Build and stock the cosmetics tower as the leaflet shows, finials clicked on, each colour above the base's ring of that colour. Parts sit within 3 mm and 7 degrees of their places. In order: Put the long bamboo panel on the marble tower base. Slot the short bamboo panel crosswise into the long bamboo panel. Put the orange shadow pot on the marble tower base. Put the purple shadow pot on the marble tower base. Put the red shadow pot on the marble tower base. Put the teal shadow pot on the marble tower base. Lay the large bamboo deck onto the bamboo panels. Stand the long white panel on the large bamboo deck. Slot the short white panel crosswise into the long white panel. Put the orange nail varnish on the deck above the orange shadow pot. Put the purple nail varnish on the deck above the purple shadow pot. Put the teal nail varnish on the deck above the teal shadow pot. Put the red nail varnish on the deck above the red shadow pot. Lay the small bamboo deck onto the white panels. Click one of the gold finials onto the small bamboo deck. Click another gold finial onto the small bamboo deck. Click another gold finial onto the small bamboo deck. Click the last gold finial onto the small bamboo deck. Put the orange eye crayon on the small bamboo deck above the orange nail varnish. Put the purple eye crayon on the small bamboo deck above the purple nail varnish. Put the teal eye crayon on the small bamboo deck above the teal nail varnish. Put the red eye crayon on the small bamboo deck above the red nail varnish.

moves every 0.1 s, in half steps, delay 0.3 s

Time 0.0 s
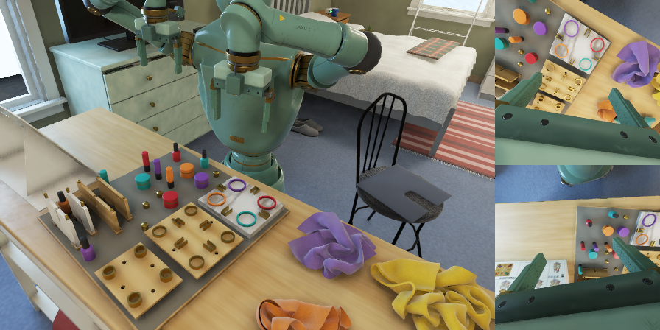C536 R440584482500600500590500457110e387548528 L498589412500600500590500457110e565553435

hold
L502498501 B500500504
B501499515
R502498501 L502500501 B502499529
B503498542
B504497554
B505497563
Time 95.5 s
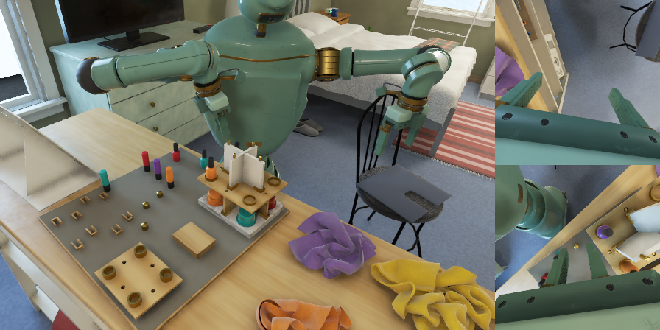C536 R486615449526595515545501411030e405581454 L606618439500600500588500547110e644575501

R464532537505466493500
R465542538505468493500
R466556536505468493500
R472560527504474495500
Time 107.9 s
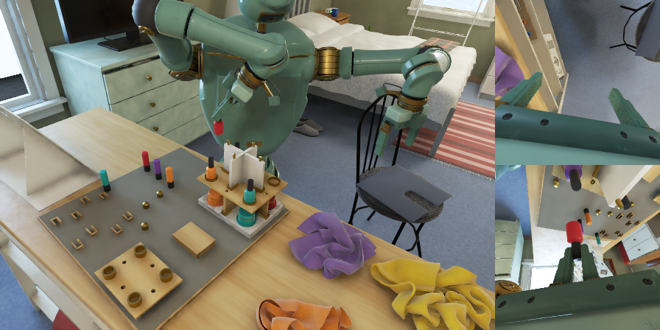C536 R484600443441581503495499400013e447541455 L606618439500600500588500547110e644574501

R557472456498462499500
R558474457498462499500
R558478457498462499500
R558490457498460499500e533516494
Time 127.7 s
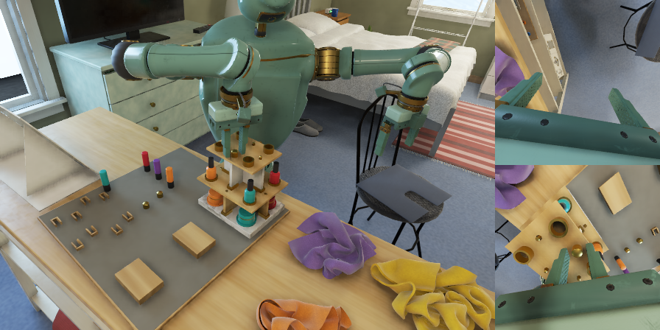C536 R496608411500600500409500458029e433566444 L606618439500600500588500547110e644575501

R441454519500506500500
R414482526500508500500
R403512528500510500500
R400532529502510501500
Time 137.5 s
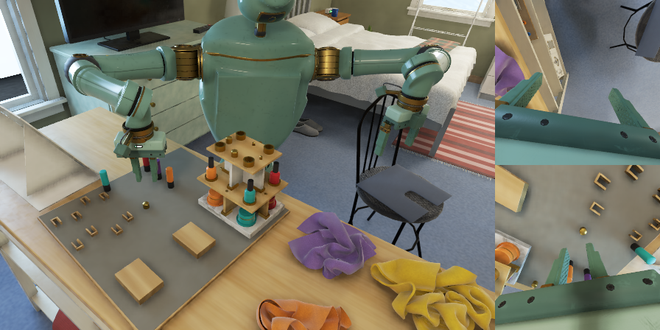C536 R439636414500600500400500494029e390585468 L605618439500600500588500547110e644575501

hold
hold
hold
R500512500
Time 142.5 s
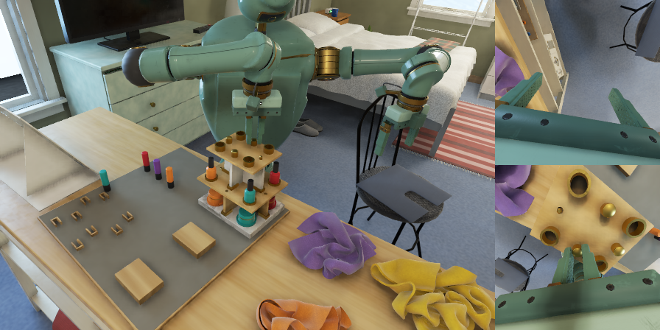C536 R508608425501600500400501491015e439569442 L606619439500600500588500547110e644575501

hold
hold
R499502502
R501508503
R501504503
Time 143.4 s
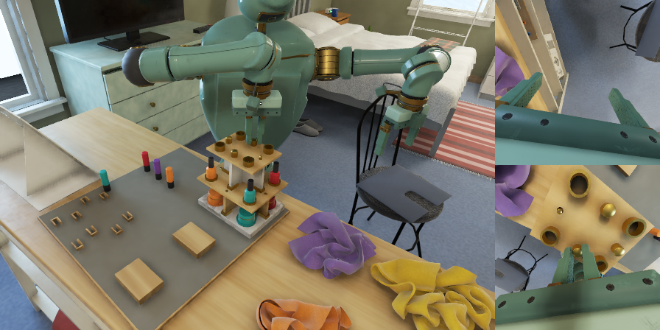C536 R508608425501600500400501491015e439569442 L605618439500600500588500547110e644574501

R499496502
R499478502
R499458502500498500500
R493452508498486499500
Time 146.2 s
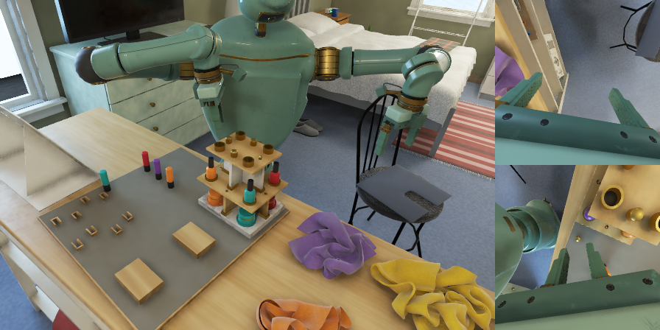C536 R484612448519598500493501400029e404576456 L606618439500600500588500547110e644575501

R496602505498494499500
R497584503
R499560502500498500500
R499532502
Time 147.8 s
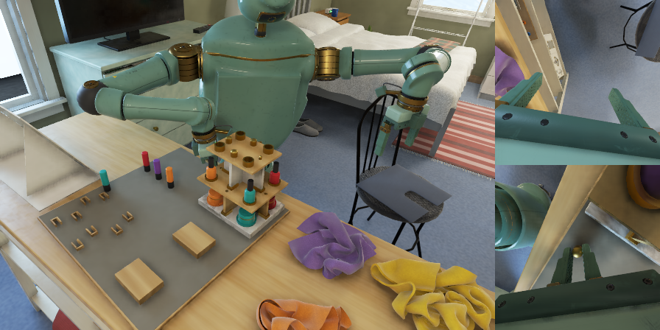C536 R482655451521598501509499400016e398599459 L606618439500600500588500547110e644575501

hold
R500482500
R502458501
R502428501
R502410501
R503402497500498500500
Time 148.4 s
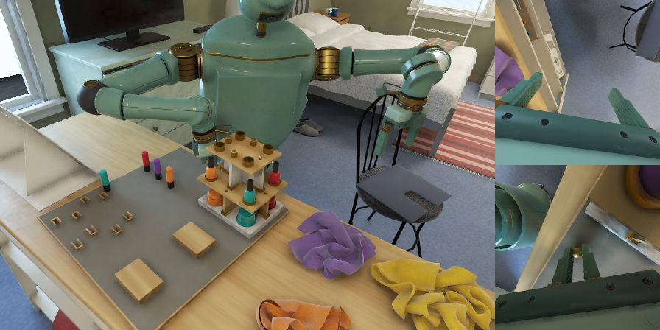C536 R482653451521598501509499400016e398598459 L605619439500600500588500547110e644575501

R505400493
R509398489500498500500
R513400484500496500500
R518402477502494501500
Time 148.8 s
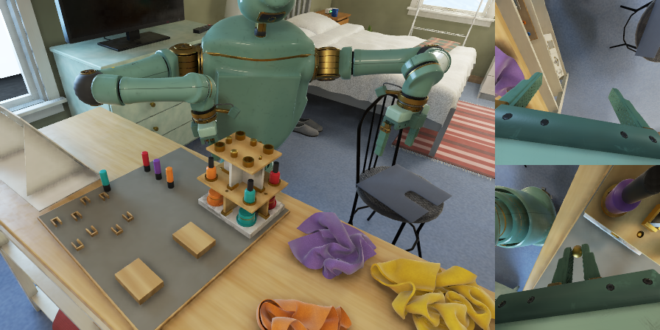C536 R482636450521598501509499400016e399590458 L606618439500600500588500547110e644575501

R523406468500492500500
R531416456500490500500
R539430447500488500500
R548450435500484500500
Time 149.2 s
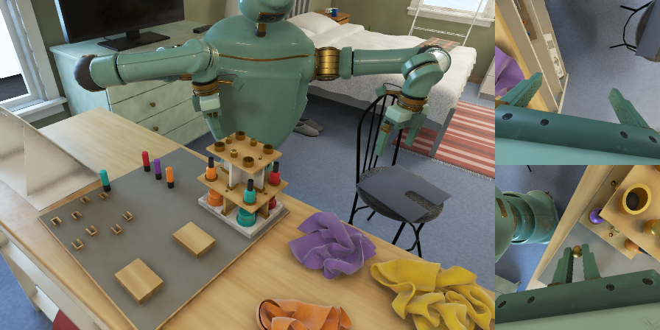C536 R485614447521598502512499401016e404578455 L605618439500600500588500547110e644575501

R554470425498482499500
R558490420498482499500
R558502420498482499500
R556510419498482499500
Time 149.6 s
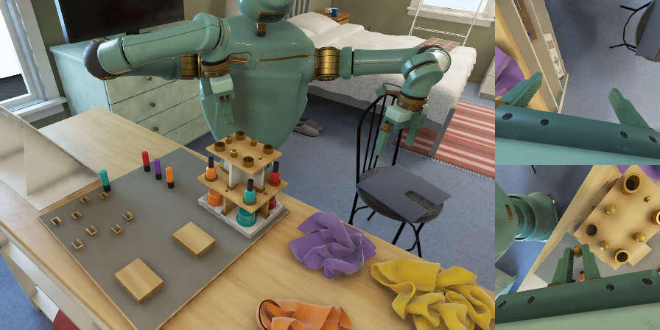C536 R493599436521598505522500402016e415569451 L605618439500600500588500547110e644574501

R552514424496482499500
R542518439496486499500
R529520460498492499500
R515516480498496499500
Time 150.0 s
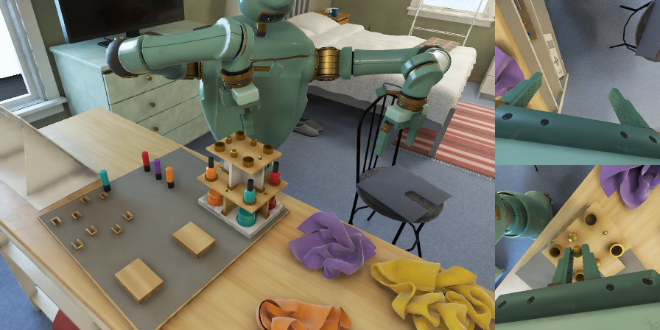C536 R505598419520598508535501406016e432565445 L606618439500600500588500547110e644574501

R503506493
hold
hold
R499510502
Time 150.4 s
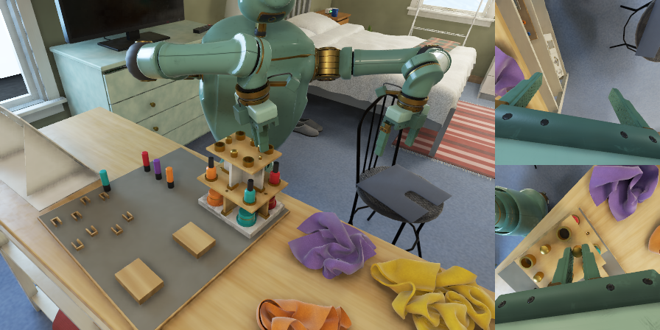C536 R512602409520598509542500409016e442566442 L606619439500600500588500547110e644575501

R500520500
R500520500
R499514502
R499516502
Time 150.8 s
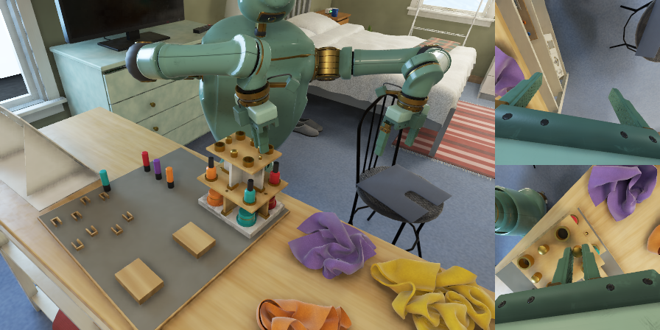C536 R512603409520598508542499409016e441567442 L606618439500600500588500547110e644575501

R501522503
R501516503
hold
R496504499
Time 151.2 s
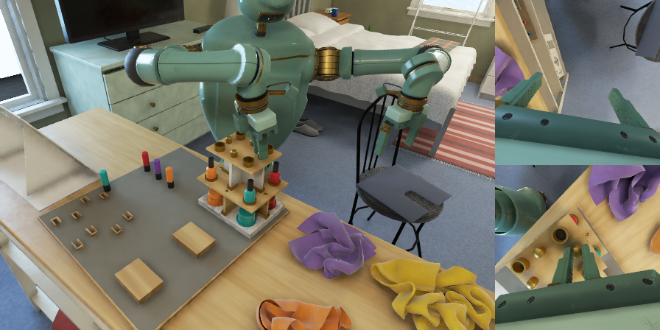C536 R512607409520598508542499409016e441569442 L606618439500600500588500547110e644575501

R496496500
R497494501
hold
R499494502
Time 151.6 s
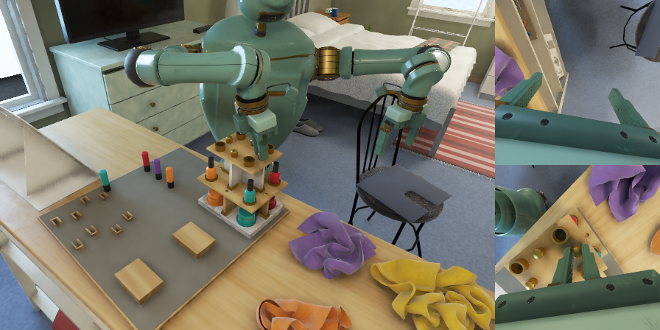C536 R512607409521597508542499409016e440569442 L606618439500600500588500547110e644575501

hold
hold
hold
R499504502
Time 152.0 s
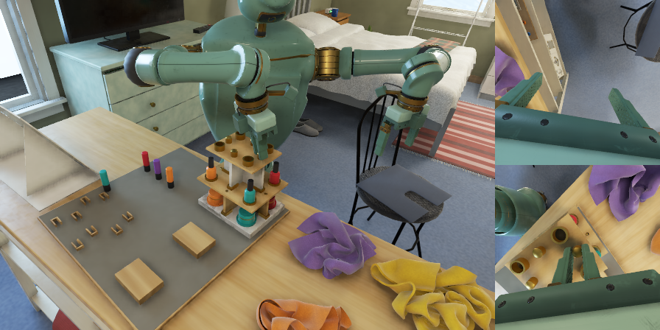C536 R512607409520598508542499409016e440569442 L605618439500600500588500547110e644575501

R502508501
hold
R500502500500500500513
hold
R500500500
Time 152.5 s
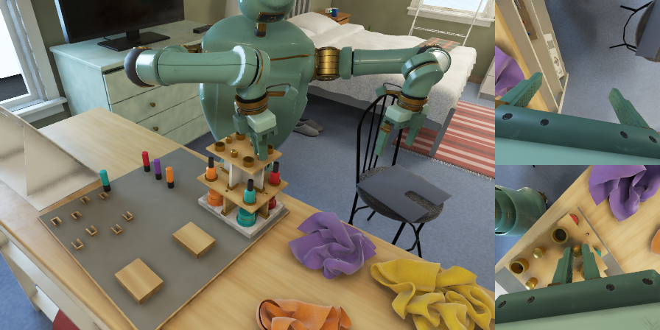C536 R512607409520598509542499409016e440569442 L605618439500600500588500547110e644574501

hold
R499494502
R499476502
R494456504500502500504
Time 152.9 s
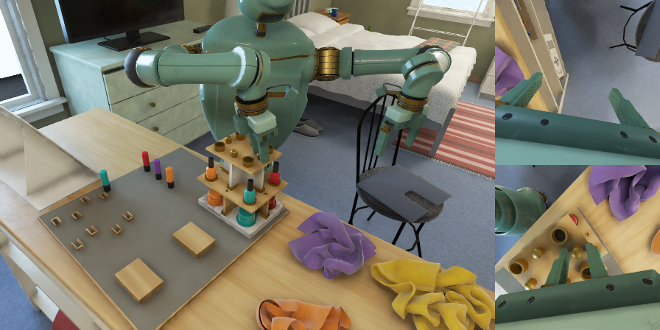C536 R512607409520598509542499409029e441569442 L606619439500600500588500547110e644575501

R468448515499508504500
R437454528498514506500
R412476538499520508500
R400498544500524511500
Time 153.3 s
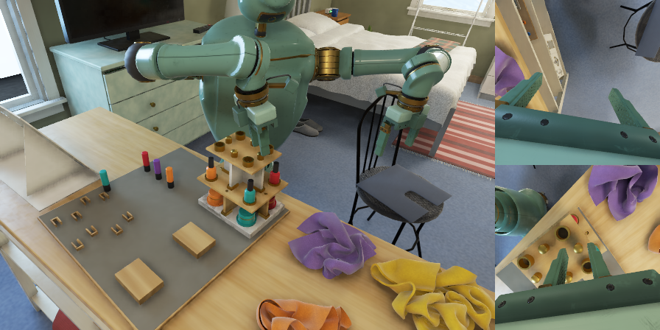C536 R511601410520598508541499409033e441566442 L606619439500600500588500547110e644575501

R397514547500524511500
R395522546500524511500
R395528546500524511500
R398534545500524511500
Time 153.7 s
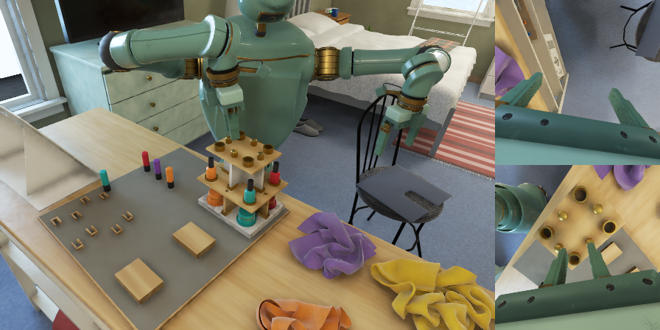C536 R492598418515599504526500404033e425563448 L605618439500600500588500547110e644575501

R402542545500524511500
R407552543500522511500
R418566538500520511500
R428580534501518509500
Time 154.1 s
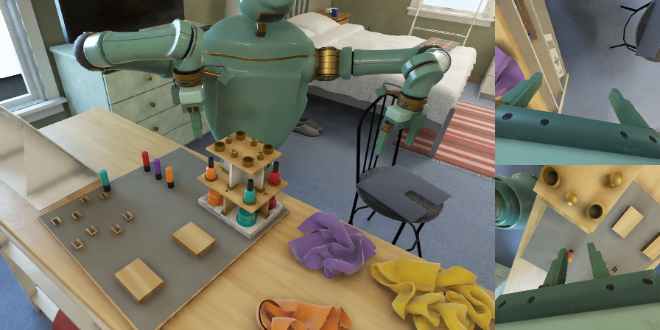C536 R470604427509600501509500400033e405567458 L605618439500600500588500547110e644575501

R444590527501514507500
R460594518500508504500
R477584510499504504500
R489562506499502502500
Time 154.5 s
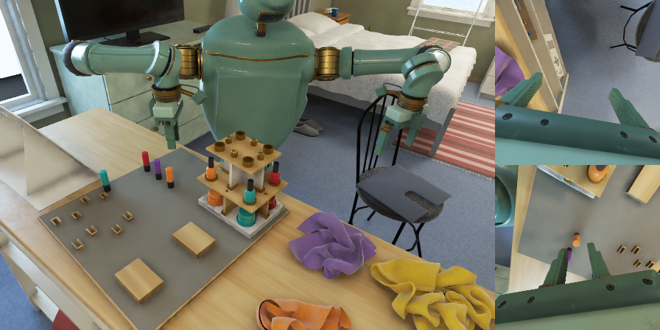C536 R453620434502600499494500400033e391575469 L605618439500600500588500547110e644575501

R497532503
R499510502
hold
hold
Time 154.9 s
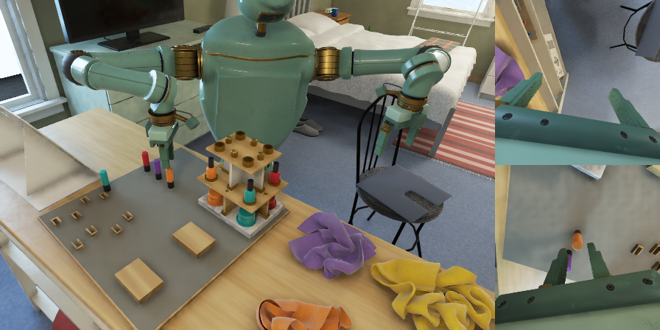C536 R449636436500600499491500400033e387583473 L605618439500600500588500547110e644575501

R500512500
R500526500
R499540502
R501544503
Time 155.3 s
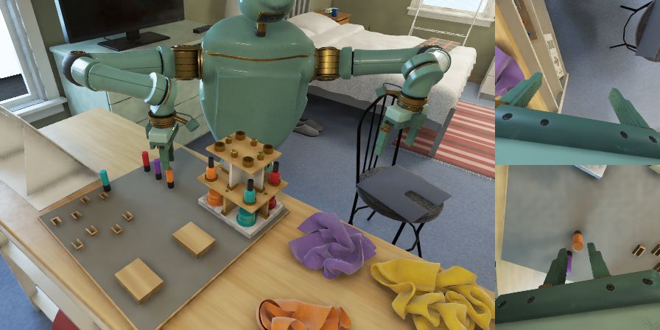C536 R449636436500600499491499400033e386584473 L605618439500600500588500547110e644575501

R501530503
R500514500500500500467
R500504500
hold
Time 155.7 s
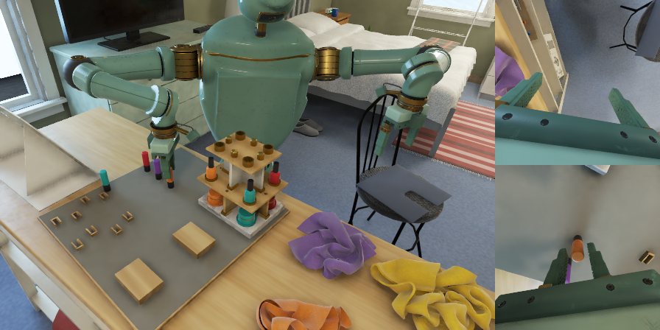C536 R449645436500600499491499400033e386587473 L605618439500600500588500547110e644575501

R500502500
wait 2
R499480502
R502456501
R506428500
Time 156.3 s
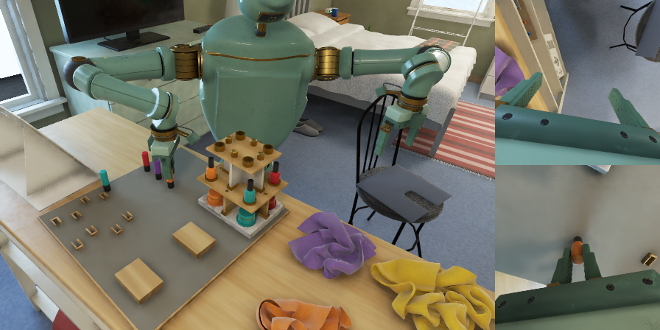C536 R449646436500600500491500400017e387587473 L606618439500600500588500547110e644575501

R512408496
R522400489
R533402483
R543406479
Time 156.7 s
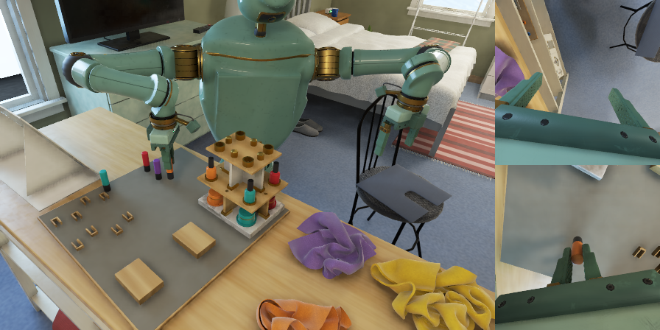C536 R450634436500600499491499400017e387584473 L605618439500600500588500547110e644575501

R551410475
R559416472
R565422468
R569428467
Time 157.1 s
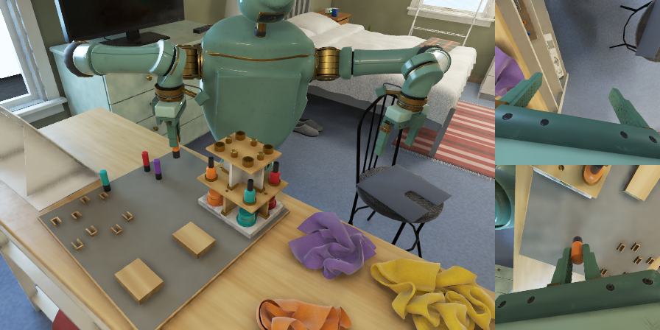C536 R458614432500600500491500400017e393574467 L605618439500600500588500547110e644575501

R573432465
R576440462
R575456463
R558492474
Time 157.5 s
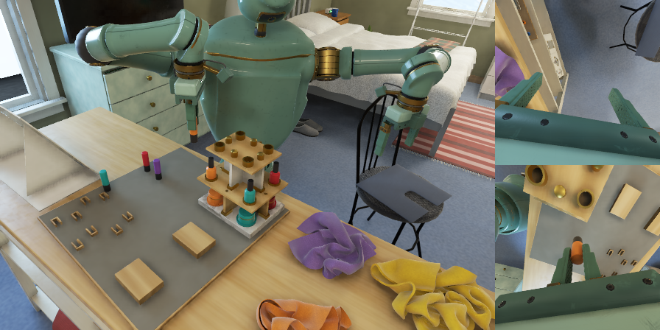C536 R472597425500600500491500400017e407563458 L605618439500600500588500547110e644574501

R535522484
R512522492
R503508499
hold
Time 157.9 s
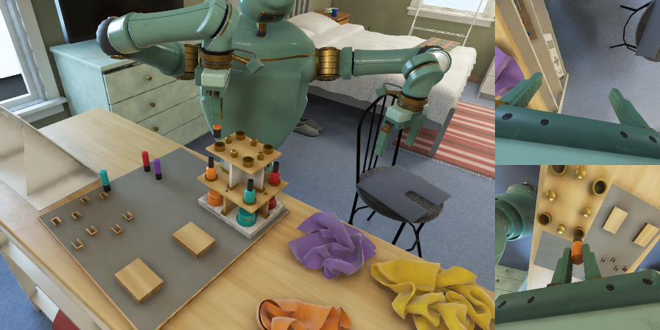C536 R486591419500600500492500400017e424556452 L606619439500600500588500547110e644574501

hold
R497506501
R499510502
R499510502
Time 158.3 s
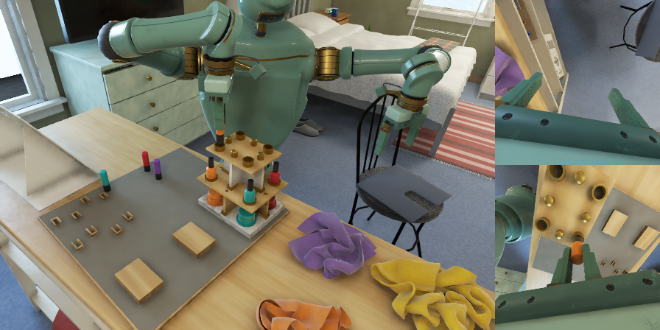C536 R487593418501600500492500400017e425558450 L606618439500600500588500547110e644575501

R499510502
R499516502
R501520503
R502514501
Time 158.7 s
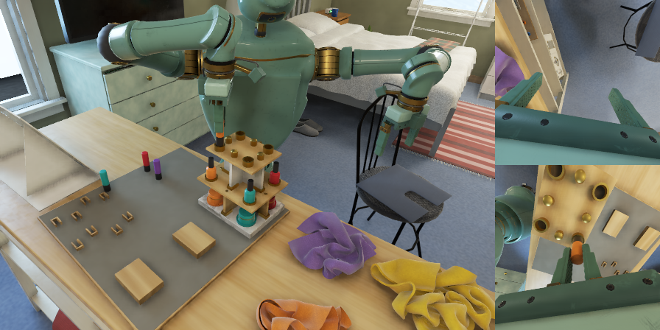C536 R487595418501600500492500400017e424559450 L606618439500600500588500547110e644575501

hold
R499500502
hold
R499500502500502500516
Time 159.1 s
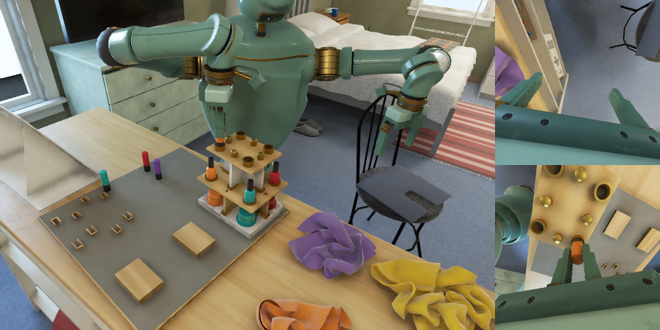C536 R487598418501600500491500400017e424561449 L605618439500600500588500547110e644575501

hold
R500500500500500500500
hold
R499496502
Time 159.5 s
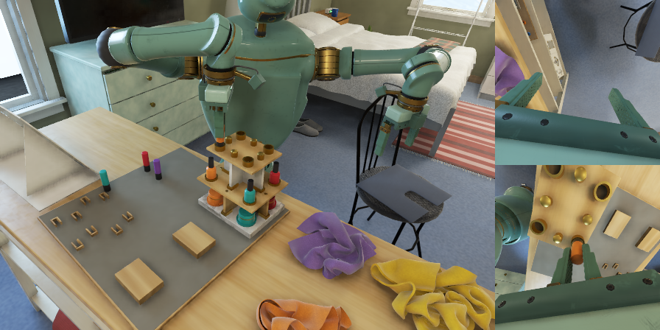C536 R487599418501600500491500400031e423561449 L606618439500600500588500547110e644575501

R499482502
R499466502
R496450505
R485446509499500502500
R460466525500504506500
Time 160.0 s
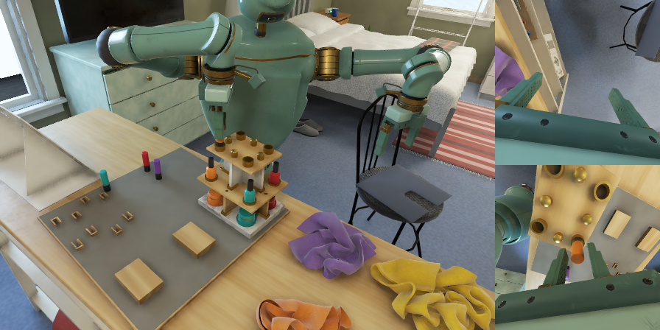C536 R487597418501600500491500400033e424560449 L605618439500600500588500547110e644575501

R432494540501506509500
R419524545503508510500
R421546546503508510500
R424558545503508510500
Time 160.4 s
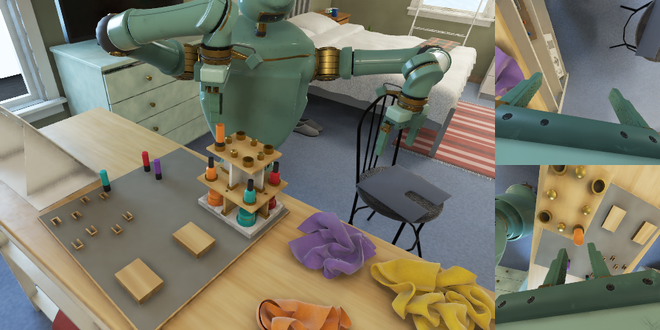C536 R483588421499600499490499401033e422554453 L606619439500600500588500547110e644574501

R426564544503508510500
R427566542503508510500
R430568541503508508500
R432572540503508508500
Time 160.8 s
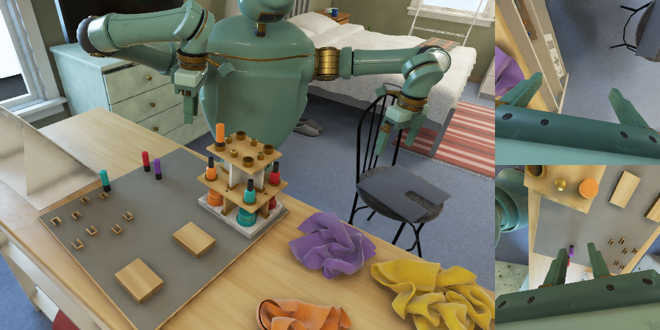C536 R466596430492600500484499401033e407559460 L606619439500600500588500547110e644575501

R435574538503506510500
R442574537503506510500
R449572531501506507500
R460566525500504504500
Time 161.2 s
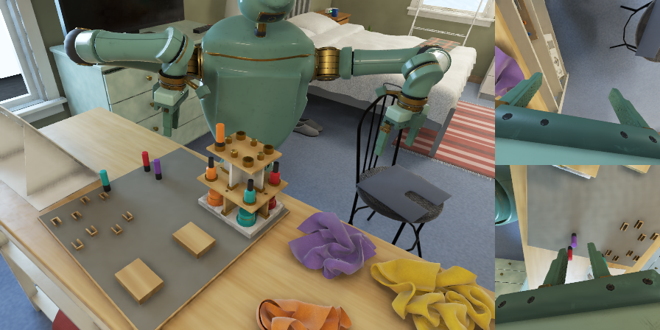C536 R451611438486599503478500402033e394568468 L605618439500600500588500547110e644575501

R471560519501504503500
R483548510501502503500
R491536505
R497520503
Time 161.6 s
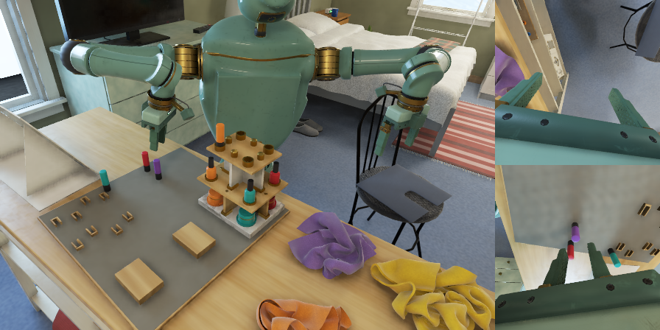C536 R440627445481598504475499403033e386577475 L605618439500600500588500547110e644575501

R499506502
hold
hold
R500512500
